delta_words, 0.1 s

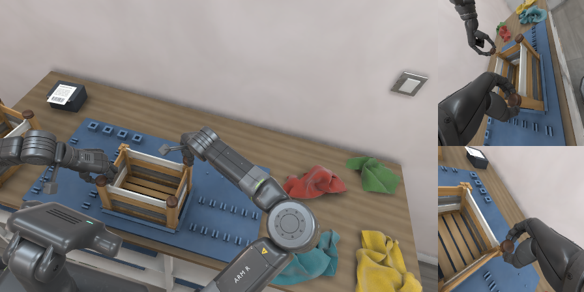R -11 786 587, 0 100 0, -26 0 96, 28, tips 14 24 124, 24 67 126, 7 68 125, -10 43 56, -22 41 51. L -270 806 498, -3 99 14, -96 1 -27, 28, tips 15 -24 124, 24 -68 125, 7 -68 125, -10 -43 56, -22 -41 50. Base. Camera 1003, 9 77 63, 99 -11 0

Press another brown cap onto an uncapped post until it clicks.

R right 1 down 5 tipaway 0 close 14t501511497i499495499m500495498r500500500l501499501 L away 1 close 15t501488498i499507498m500506498r500500500l501500500 B500500500
